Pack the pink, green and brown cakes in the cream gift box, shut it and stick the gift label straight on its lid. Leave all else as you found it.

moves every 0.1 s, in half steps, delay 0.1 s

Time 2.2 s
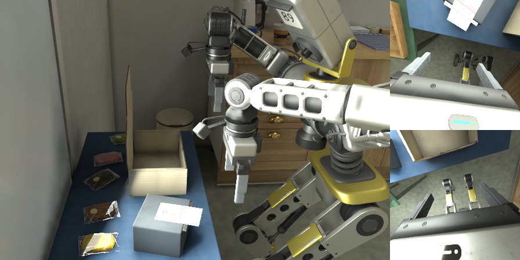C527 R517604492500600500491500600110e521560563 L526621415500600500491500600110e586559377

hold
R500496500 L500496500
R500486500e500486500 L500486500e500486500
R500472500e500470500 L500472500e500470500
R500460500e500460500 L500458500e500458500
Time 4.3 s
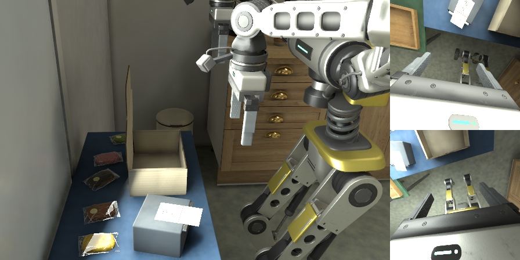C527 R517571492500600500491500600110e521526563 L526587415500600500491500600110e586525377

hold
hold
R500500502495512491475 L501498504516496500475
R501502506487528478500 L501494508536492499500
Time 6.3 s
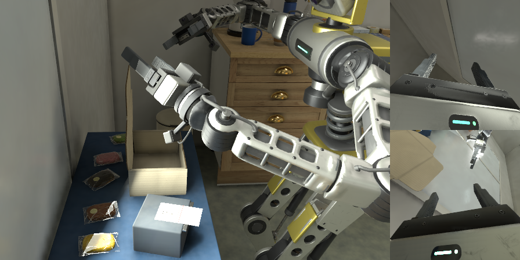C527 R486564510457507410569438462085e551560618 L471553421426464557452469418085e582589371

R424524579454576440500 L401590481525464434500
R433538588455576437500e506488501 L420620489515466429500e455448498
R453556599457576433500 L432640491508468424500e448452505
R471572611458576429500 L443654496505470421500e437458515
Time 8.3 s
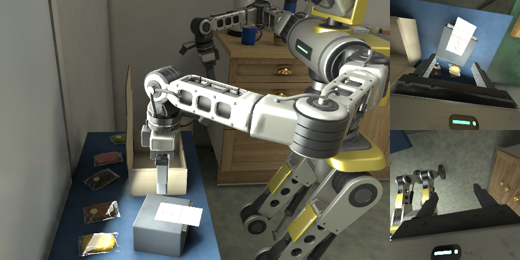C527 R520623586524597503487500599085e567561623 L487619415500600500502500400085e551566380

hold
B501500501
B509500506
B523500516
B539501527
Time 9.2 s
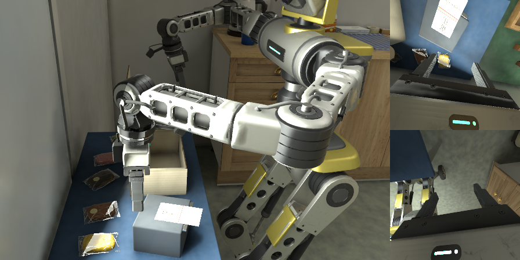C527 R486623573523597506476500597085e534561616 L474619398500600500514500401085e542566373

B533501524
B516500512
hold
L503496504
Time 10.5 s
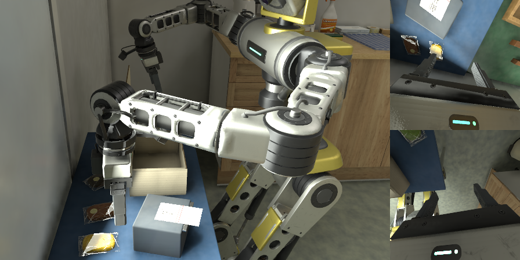C527 R468621562524597509472499596085e507559607 L468619390500600500520500402085e536566367

R411496437496506503500
R401504439493504505500e424474432
R397508439491504507500
R399510439491504507500
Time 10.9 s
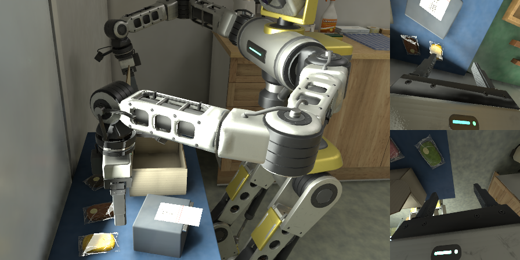C527 R448621549524597505475501597085e490553595 L468619390500600500520500402085e536566367

R420520430493502505500
R445530423495500505500
R474542411498498502500
R497550404502496500500e459516423
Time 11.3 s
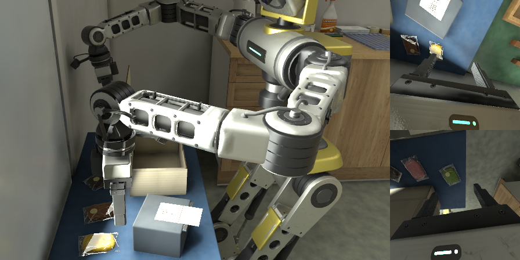C527 R433625533521598501476504597085e477554579 L468619390500600500520500402085e536566367

R511554400506496497500e465518418
R513554399506496499500e471524417
R513554401504496497500e476530414
R512548410502496498500
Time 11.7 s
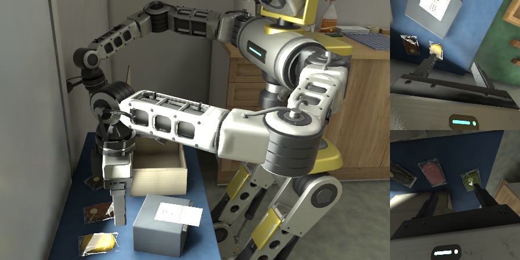C527 R435637512522597505473501596085e469558561 L468619390500600500520500402085e536567367

R509536432502498500500
R504522457502498500500
R502510482
hold
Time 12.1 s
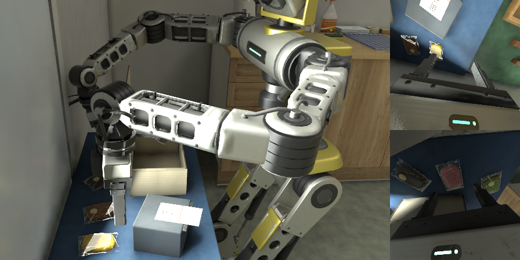C527 R436644499524597507472500596085e467564547 L468619390500600500520500402085e536567367

R500500500
hold
R500502500 L498500502
R498512500 L490500515503500504500
R498526498500498500500 L478500533505500507500
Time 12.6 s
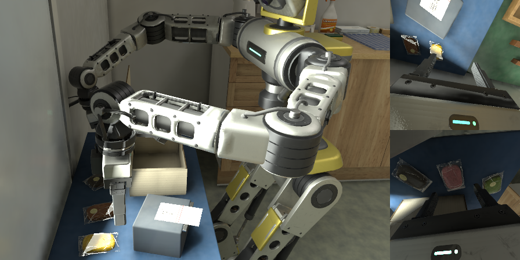C527 R436644499523597507472500596085e467565546 L468619390500600500520500402085e536567367

R497546494498498502500 L458504560508498511500
R499560494498498502500 L441512583508496511500
R500556498 L438528593505494505500
R500540498 L442542595500492498500e425514559
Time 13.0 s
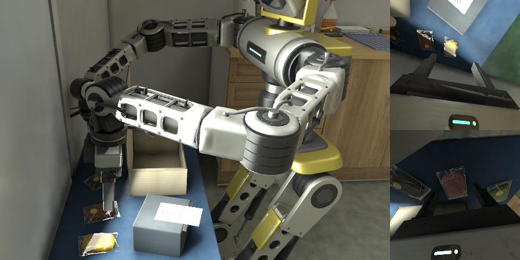C527 R436655498523597507470500596085e467570544 L458621405493600505522506403085e530569371

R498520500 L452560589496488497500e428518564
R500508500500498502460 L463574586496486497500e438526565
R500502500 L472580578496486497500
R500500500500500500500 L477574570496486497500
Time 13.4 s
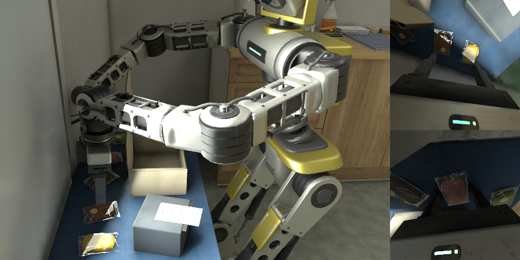C527 R436659498522597507470500595052e467574542 L449634424496600502530503405085e515573385

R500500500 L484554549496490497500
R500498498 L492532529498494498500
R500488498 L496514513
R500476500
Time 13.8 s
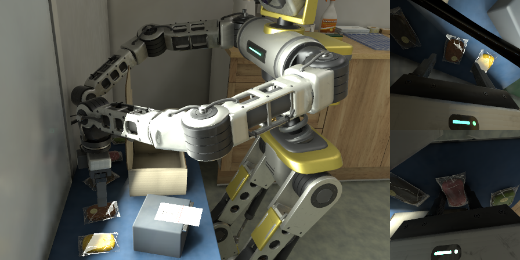C527 R436658497522597507470500595045e467574542 L446644433498600499537500407085e508579395

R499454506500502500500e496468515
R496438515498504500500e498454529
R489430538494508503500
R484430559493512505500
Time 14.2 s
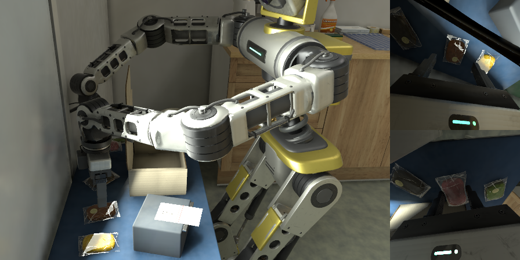C527 R435648500522597505472501596046e467567546 L446645433498600499537500407085e508579396

R478432576491516507500
R477434584489518508500
R480436588489518508500
R485438585491516507500e538472584
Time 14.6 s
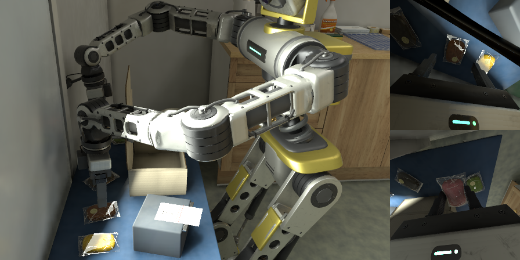C527 R431633516516599496483507598045e470559564 L446645433498600499537500407085e508579396

R512450573495510507500e543472579
R545462561501504506500e546476574
R577474548507500505500e552482574
R598484541509496505500e556490569
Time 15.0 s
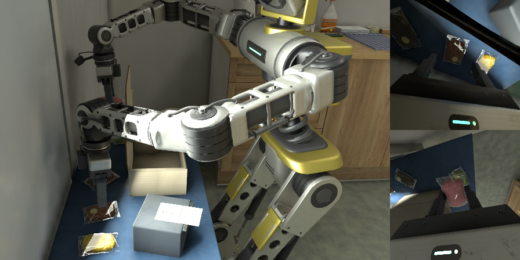C527 R436623531510599492489509599045e480553582 L446645433498600499537500407085e508579396

R608488534511494505500
R604490526511494505500
R591494500511496505500
R572502468
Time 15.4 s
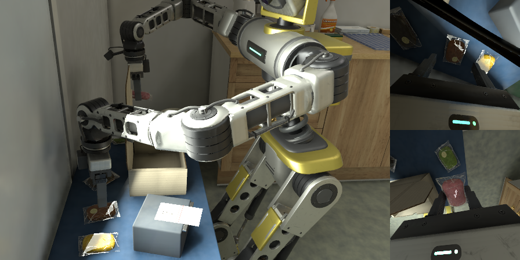C527 R458621537506600500485501599045e492553596 L446645433498600499537500407085e508579396

R551512431
R538518404e438476430
R530520391
R527520387500502498500
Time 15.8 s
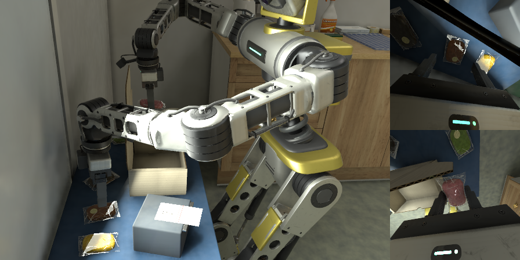C527 R468623521505600502485499599045e486550590 L446645433498600499537500407085e508579396

R529522387
R529520389498504498500
R528520393e461502392
R525518400498502498500
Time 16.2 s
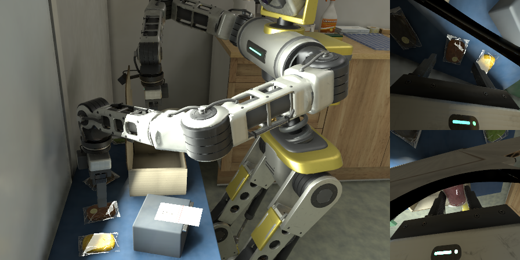C527 R474628497507600502487499599045e473549568 L446645433498600499537500407085e508579396

R518514425
R512508452
R505504479
R501500494
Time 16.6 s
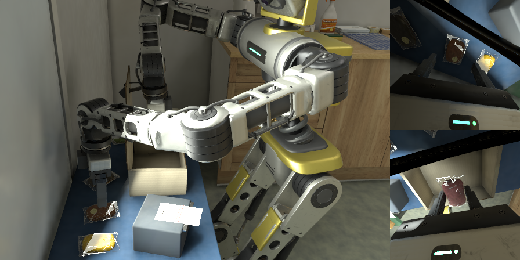C527 R478631483507600502487499599045e468551550 L446645433498600499537500407085e508579396

R500498500498500500500
hold
hold
R498500500
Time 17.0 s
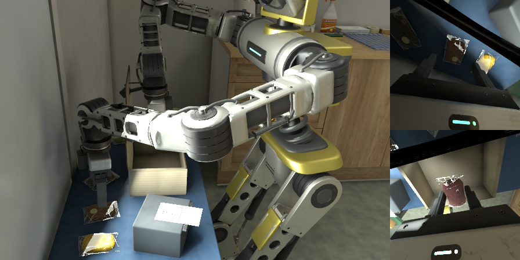C527 R478630483507600501487500599045e468551550 L446645433498600499537500407085e508579396

hold
hold
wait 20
R500514500 L500512500
R500532500 L500526502500502500500
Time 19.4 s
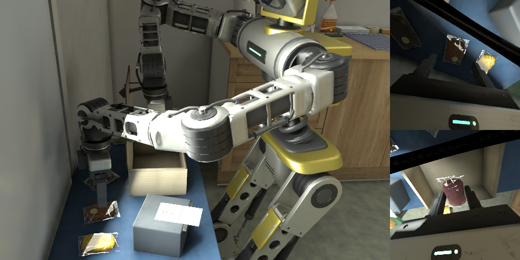C527 R478630483507600501487500599045e468551550 L446645433498600499537500407085e508579396

R500558500 L498548502500502498500
R500578500 L496560503500502498500
R500586500e495544476 L498556502
R500584500 L500540500
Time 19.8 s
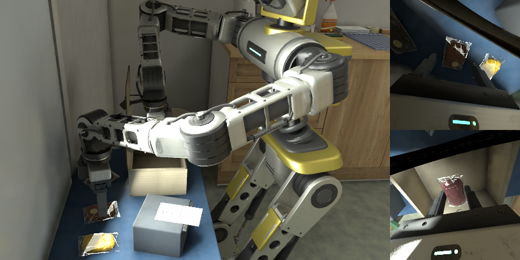C527 R478642483507600501487500599045e467558548 L445654433499600499535500407085e507584399

R500566500 L500520500
R500546500500500500519 L500508500500500500460
R500522500
hold
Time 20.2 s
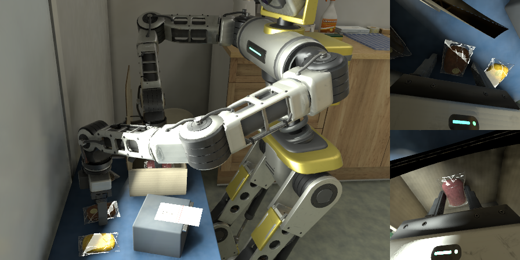C527 R478656483507600501487500599057e466565545 L445659433499600499535500406067e507586400

hold
R500498500 L500498500
R500486500 L500488500
R500466500 L500474500
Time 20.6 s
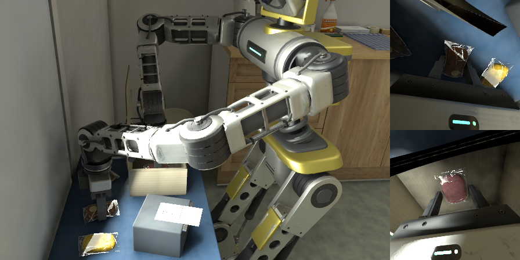C527 R478657483507600501487500599064e466566545 L445659433499600499535500406045e507586400

R500436500 L502456498500494500500
R500414502500500500521e503446520 L505442493500484500500
R498408512e506440531 L511440480500462500500
R496416529500498500500e510450547 L518450469500438500500
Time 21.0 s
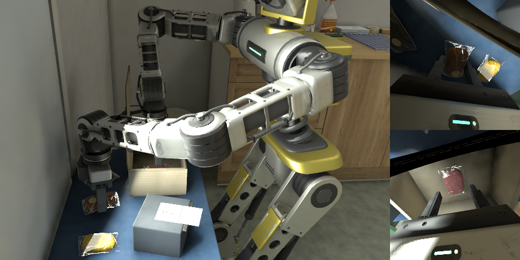C527 R478645483507600501487500599082e467559548 L446651433499600499540500408045e508582397

R490440560e518462572 L523458461500420500500
R484462591500496500500 L527460458498412502500e528480456
R481478614498494500500 L537464463498408500500e529482458
R478482620498494500500 L547466472500408498500e533488459
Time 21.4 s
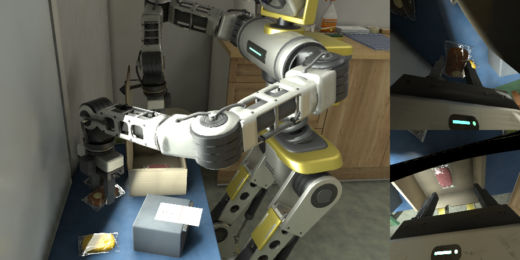C527 R476631495507600500486501599085e471550562 L450641425498600498582500442045e513578389

R480486622500496500500 L567470485501406496500e541494456
R480486622500494500500 L584474497503406494500e544494456
R478486620498494502500 L596478507505408491500
R469490615498496500500 L595480515505408491500
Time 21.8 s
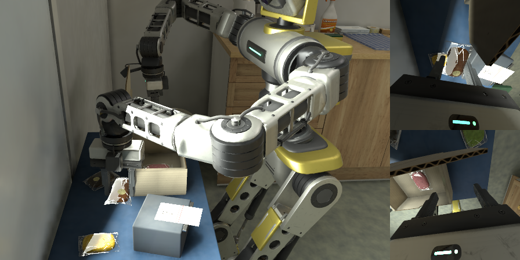C527 R472627521507600499482502598085e485551589 L464634421502600499600498507045e521576379

R450500592498500498500 L575484534505410491500
R426514563496506497500 L552490558501414494500
R400526536492510497500 L526498585500420498500
R391534515491510495500 L504502604496424501500
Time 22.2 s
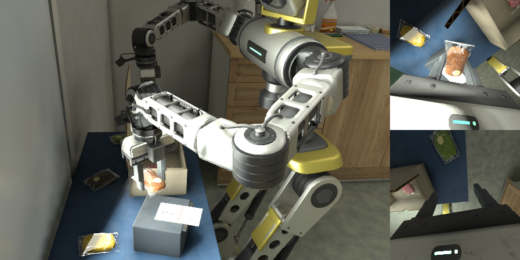C527 R462627541507600495482506598085e498556601 L480630428506600504575493566045e527578374

R406544491497496496500e436496442 L493502612494424501500
R429552469506480497500 L493504614496424501500
R461556449514466498500 L495504610496426501500e438510579
R486554439516458500500 L496504602496432501500
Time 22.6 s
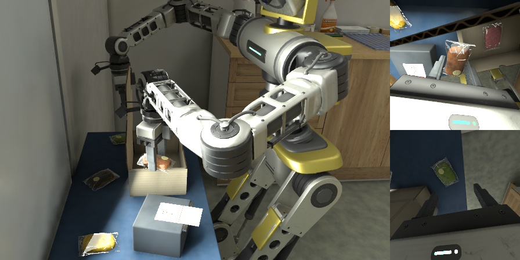C527 R442636540511599493479509597085e485556590 L480631451503600502528497596045e514581387

R498538454512466500500 L494500577496448503500
R501520476508482501500 L498500549498466502500
L499500522
R499502496500498500500 L499500506500496500500
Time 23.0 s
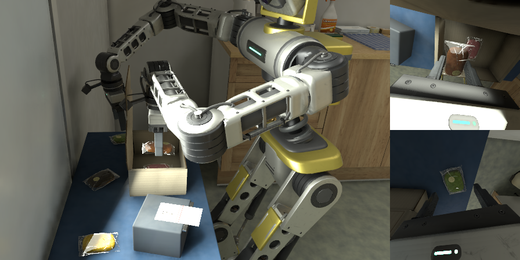C527 R441644531512599505458501591085e476559577 L480631468501600500490500599045e506583401

R500500500
R500500500500500500500 L500500500
hold
hold
hold
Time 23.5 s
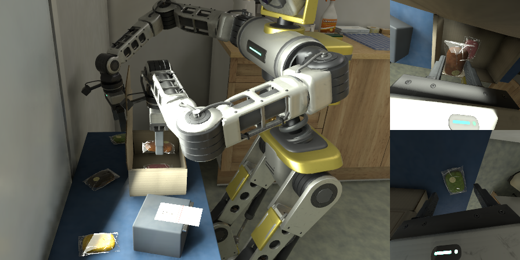C527 R441645530512599506457500590085e476559577 L480631469501600500488500599045e505583402

hold
hold
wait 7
R502512502 L500512500
R502526502500498500500 L500528500
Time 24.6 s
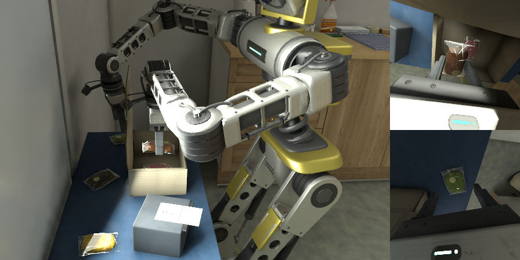C527 R440645530512599506457500590085e476559577 L480631469501600500488500599045e506583402

R504544503 L500554500
R506556503500498500500 L500574500
R506554503 L500586498
R504540503e495514491 L500582500
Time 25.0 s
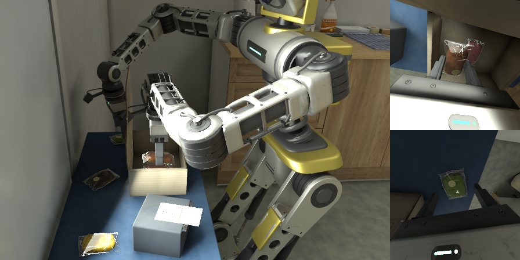C527 R441653531512599506456500590085e475563576 L480642469502600500488500599045e507588403

R502522502 L500566500e509526505
R500508500500500502460 L500546500e506514503
L500524500
hold
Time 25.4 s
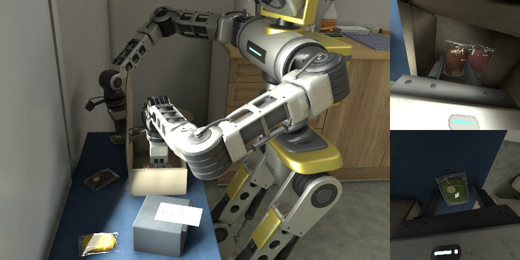C527 R442659531512599506456500590065e474564574 L480656469501600500488500599045e509594404

R500500500500500500497
hold
hold
L500500500500500500519
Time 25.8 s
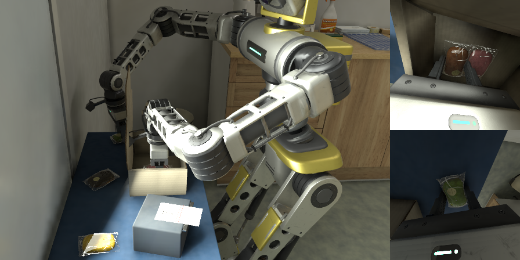C527 R442659532511599506456500590043e474565574 L480657469501600500488500599045e509595404

hold
hold
R500500500500500500503
R500498500 L500498500
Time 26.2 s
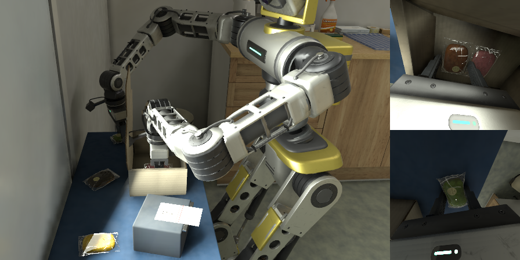C527 R442659532511599506456500590043e474565574 L480657469501600500488500599064e510595404

R500492498 L500488500
R498482498500500500497 L500474500
R496462501498500498500 L498448500
R497444504496504497500 L500422500500500500481
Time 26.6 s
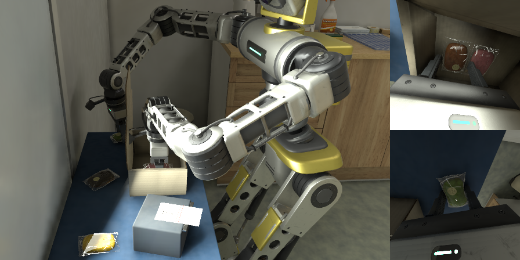C527 R442657531511599506456500590044e474564575 L480654469501600500488500599064e509594403

R503430520491512491500 L499408496502506502500
R513426535486520486500 L500408488506514501500
R534430540486524486500 L500420470515534504500
R555434533489524491500 L502434451523556509500
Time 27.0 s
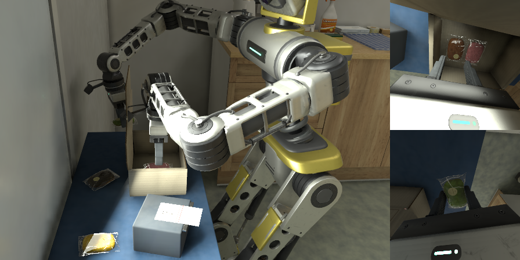C527 R443643535517598498463508593044e479559583 L480636468500600503493498600045e508586400

R575440518496518499500 L499444436528570512500
R585448503503512506500e558484555 L498446426524574517500e567476414
R578464479507510509500e534484528 L492442414517572524500e572470420
R566478453507508507500 L489438407510570531500e575472429
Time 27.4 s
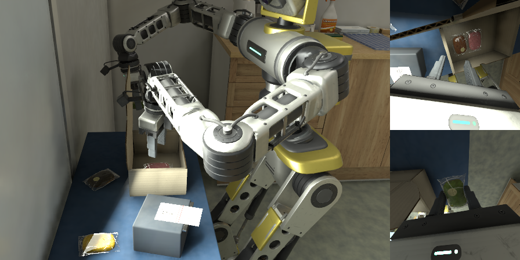C527 R457630540518598492477513596044e492556597 L479623455497598521539481590045e519581383

R548494425507508505500 L494440412510570533500e579478439
R536504404507506505500 L502442425512572533500e576480449
R532512395507506505500 L512444442516576530500
R530512393505508505500 L519446461518574528500
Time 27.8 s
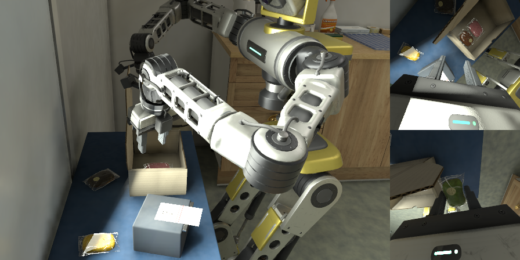C527 R468628525512599496482506598044e487552591 L478610437489593534582489556045e535576369

R529510397505508505500 L521460475515560520500
R528510405504506503500 L516472486510542513500
R521508429503504504500 L507486493505522507500
R512504456e483494450
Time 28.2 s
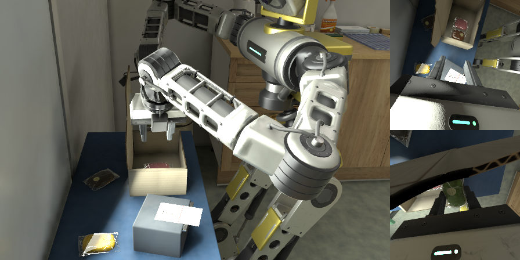C527 R475631503508600500486501599044e474550570 L482601430493587549599499515045e543575365

R506502481500502502500
hold
hold
hold
